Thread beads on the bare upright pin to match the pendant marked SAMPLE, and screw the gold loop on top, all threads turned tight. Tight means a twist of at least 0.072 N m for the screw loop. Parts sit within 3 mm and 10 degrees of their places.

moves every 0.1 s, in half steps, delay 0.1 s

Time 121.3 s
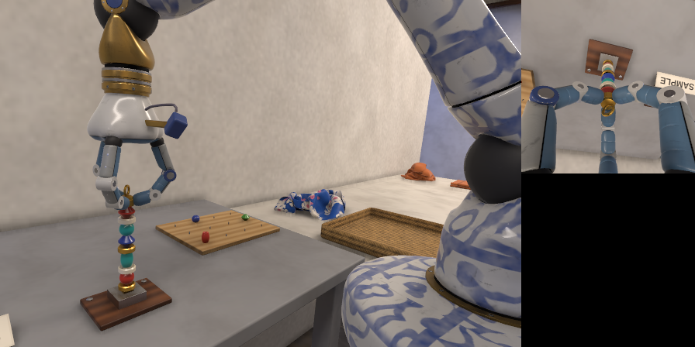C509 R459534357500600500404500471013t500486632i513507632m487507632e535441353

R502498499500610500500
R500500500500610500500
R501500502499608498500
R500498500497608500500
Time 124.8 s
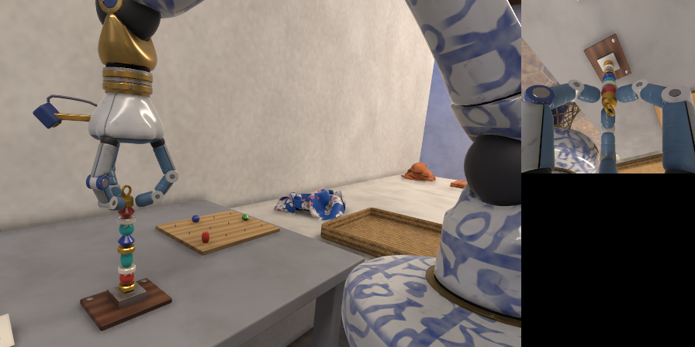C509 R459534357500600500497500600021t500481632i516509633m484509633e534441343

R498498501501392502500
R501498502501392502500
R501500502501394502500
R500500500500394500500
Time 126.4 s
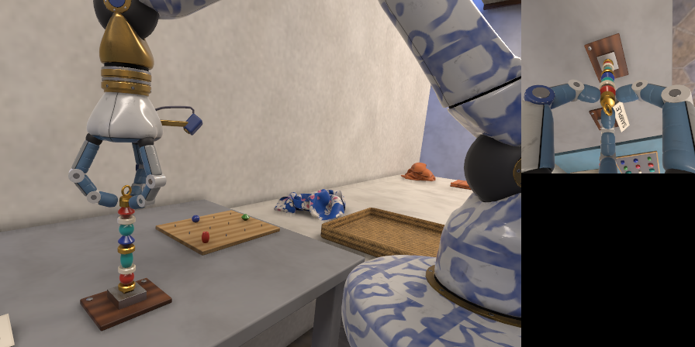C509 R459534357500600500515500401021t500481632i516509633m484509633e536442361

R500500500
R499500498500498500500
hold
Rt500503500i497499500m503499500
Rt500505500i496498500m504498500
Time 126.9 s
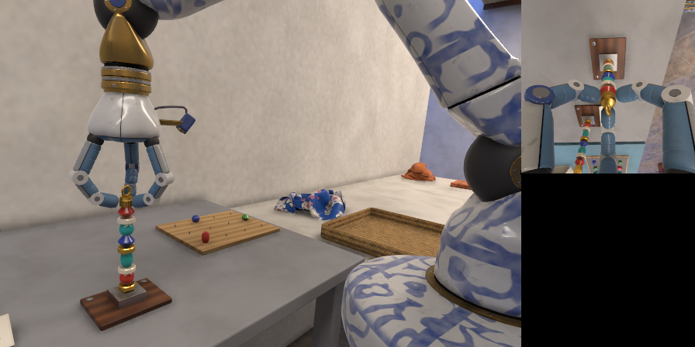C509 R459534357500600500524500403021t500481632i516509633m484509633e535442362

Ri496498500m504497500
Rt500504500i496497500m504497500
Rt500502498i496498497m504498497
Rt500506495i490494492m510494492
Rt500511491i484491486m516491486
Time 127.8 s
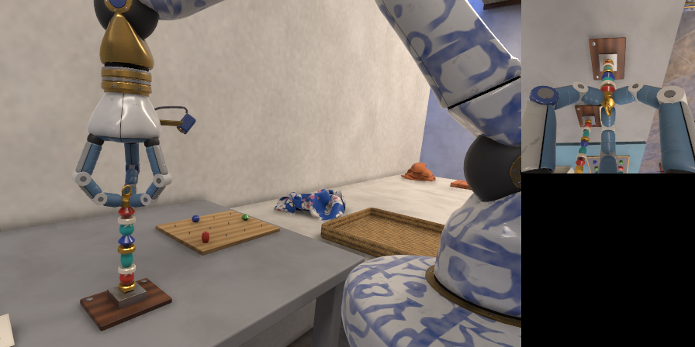C509 R459534357500600500518500402012t500486631i513507632m488507632e535442361

R500498500500600500500
R500498500497604500500
R500500500497606500500
R500500500500604500500
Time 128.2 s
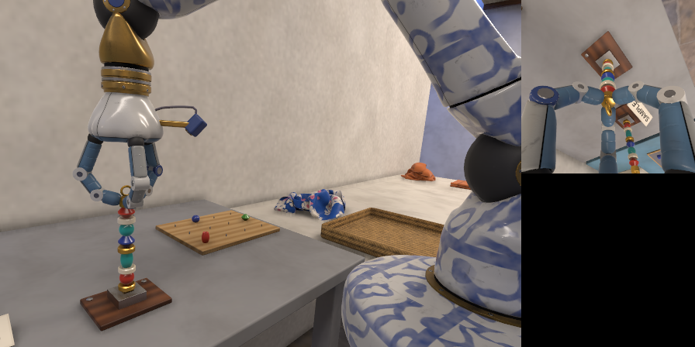C509 R459534357500600500445500416012t500486631i513507632m488507632e535441357

R500498500500604500500
R500498500499604498500
R500500500497604500500
R502500499498606501500
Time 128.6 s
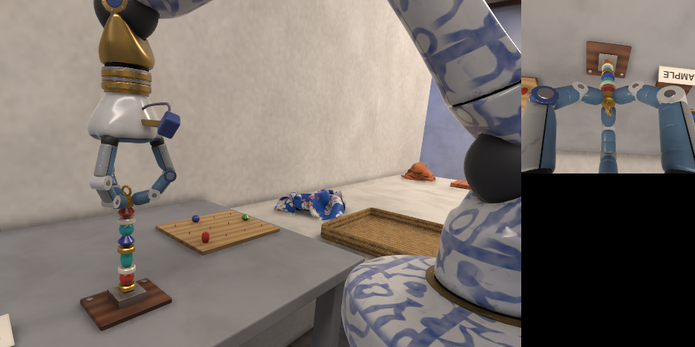C509 R459534357500600500402500481012t500486631i513507632m488507632e535441353

R503500500500606500500e499500473
R500500500499604498500
R500500500499604498500
R500500500499604498500
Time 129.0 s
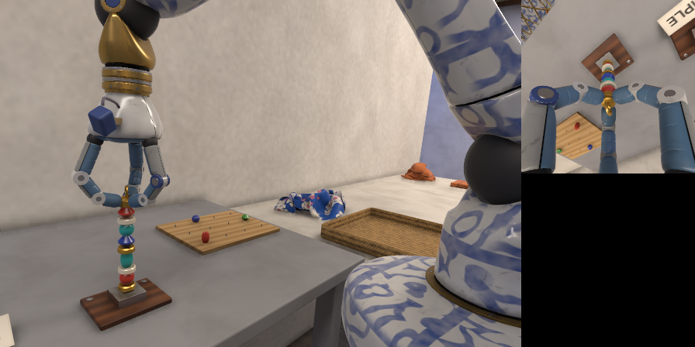C509 R459534357500600500424500565012t500486631i513507632m489508632e535441348

R500500500500604500500
R500500500500606500500
R502500499497606500500i482493487m513489488
R500500500497604500500
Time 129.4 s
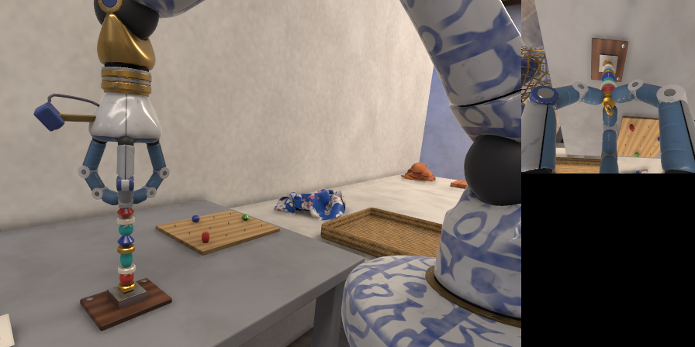C509 R459534357500600500484500599013t500486631i514505632m490509632e534441344

R500500500499604498500
R500500500502604499500i481495487m512487488
R500500500500606500500
R502502499499598498500e496506472
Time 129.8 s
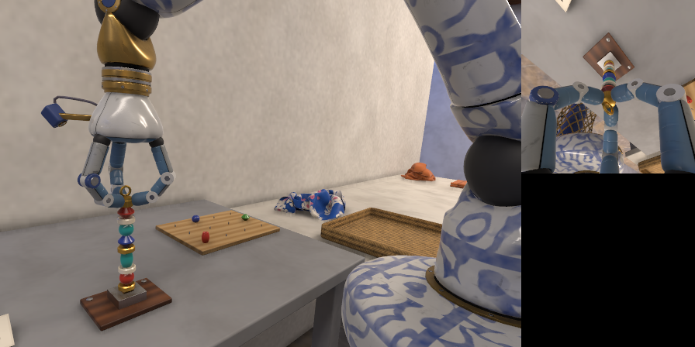C509 R459534357500600500559500581013t500486631i515504632m490511632e534442339

R500502500499560498500t500511493i480497486m511484487
R500502500500522500500
Ri479499486m510482487
hold
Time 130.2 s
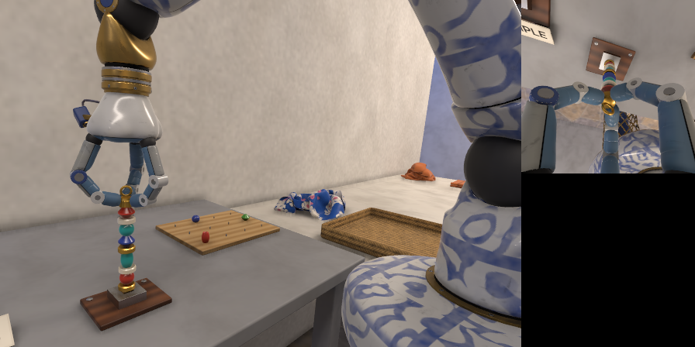C509 R459534357500600500584500554013t500486631i515503632m490511632e533442337

Rt500510494i481497487m512485488
Rt500504497i491498495m505493495
Rt500499500i500499500m501500500
Ri501500500m499501500
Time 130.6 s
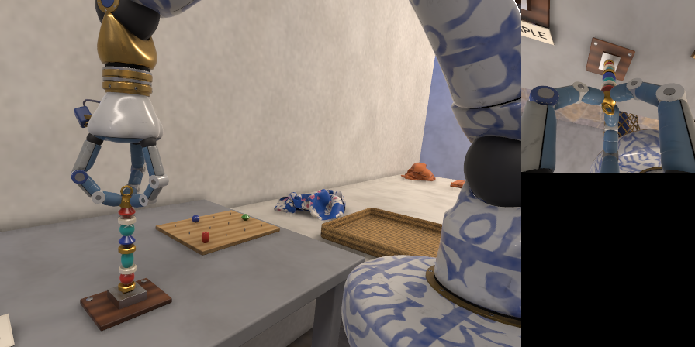C509 R459534357500600500584500554013t500486631i515503632m490511632e534442337

Rt500498500i502501500m498501500
R500500500t500498500i502502500m497501500
Rt500496500i503503500m496502500
Rt500491500i506507500m491502500
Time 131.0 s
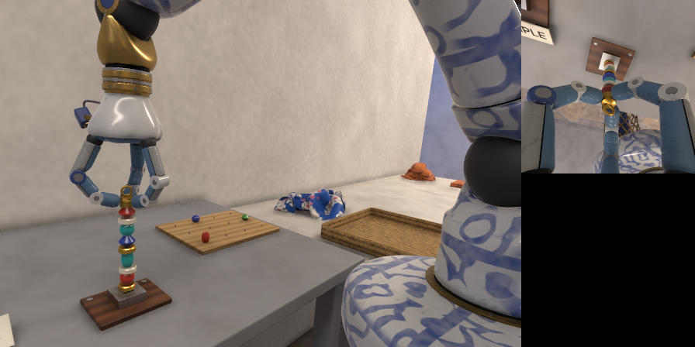C509 R459534357500600500584500554018t500483631i517504632m488512632e533442337

Rt500493501i504507501
R500500500m493500501
Ri501503500m496499501
hold
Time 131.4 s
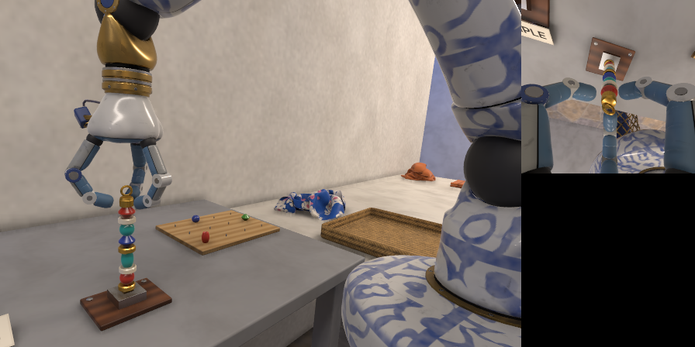C509 R459534357500600500584500554033t500476632i521511633m480514632e533442337

hold
R500488500i500501500
R500470500
R501448502
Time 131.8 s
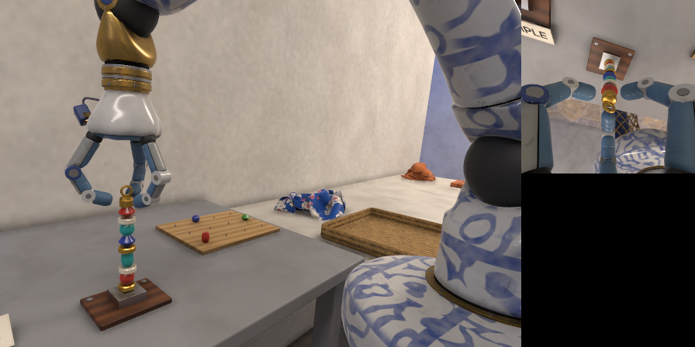C509 R459531357500600500584500554034t500475632i522512632m479513633e534442337

R503428500
R502418499
R500416500
R501428502
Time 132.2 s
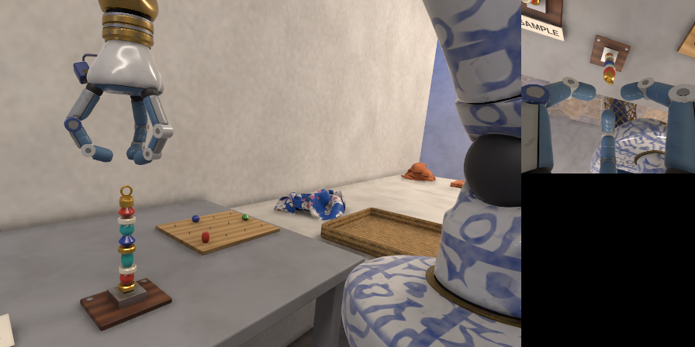C509 R459514357500600500584500554034t500475632i522512632m479513633e538439338

R501446502
R500470500
R500490500
hold
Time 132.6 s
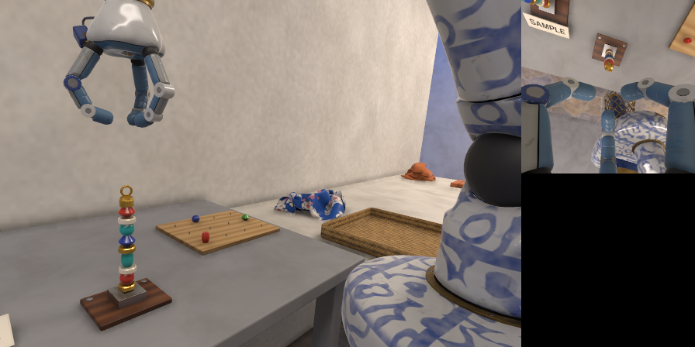C509 R459506357500600500584500554034t500475632i522512632m479513633e539438339

R500500500
hold
hold
hold
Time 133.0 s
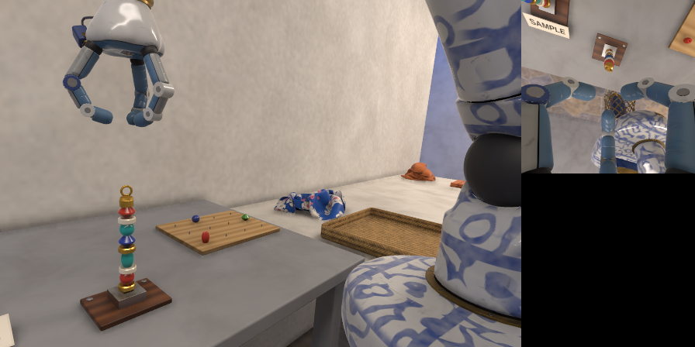C509 R459507357500600500584500554034t500475632i522512632m479513633e539438339

hold
hold
hold
hold
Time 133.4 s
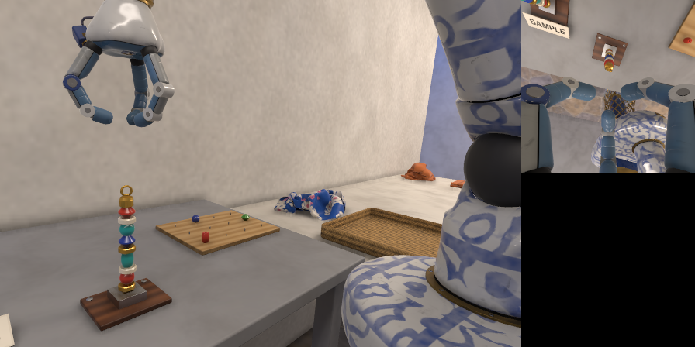C509 R459507357500600500584500554034t500475632i522512632m479513633e539438339

done
